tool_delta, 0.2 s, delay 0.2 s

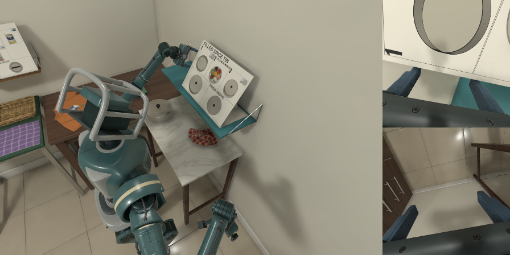R 142 880 264, 14 99 9, -51 0 86, 110. L 20 630 1128, 74 50 45, -43 87 -25, 90. Base. Camera 1084, 1 74 67, 100 -1 0

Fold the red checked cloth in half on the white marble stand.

L520500500500500500500
